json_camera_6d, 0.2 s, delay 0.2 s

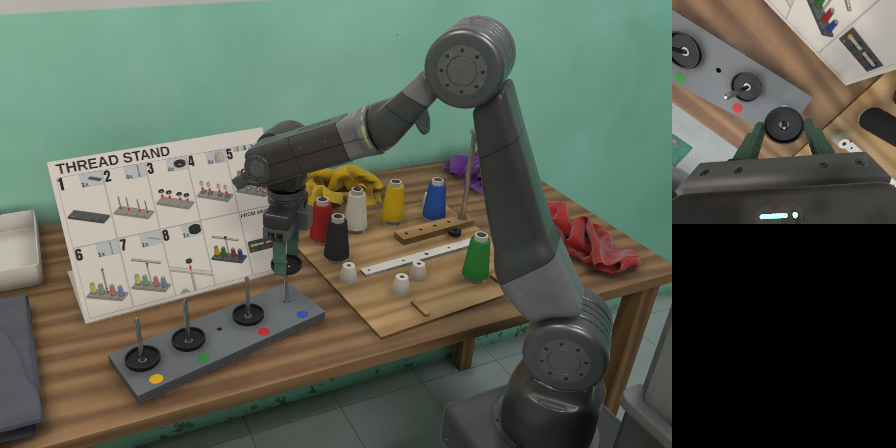R -91 65 1215, -3 87 50, 27 -47 84, 57. Base. Camera 777, 3 -87 -50
{"arm": {"position": [-0.091, 0.065, 1.215], "rotation": [-0.962, -0.160, 0.223, 0.273, -0.470, 0.840], "gripper": 0.057}, "base": [0.000, 0.000, 0.000]}

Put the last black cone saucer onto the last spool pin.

{"arm": {"position": [-0.093, 0.119, 1.246], "rotation": [-0.962, -0.161, 0.222, 0.273, -0.470, 0.840], "gripper": 0.054}, "base": [0.000, 0.000, 0.000]}
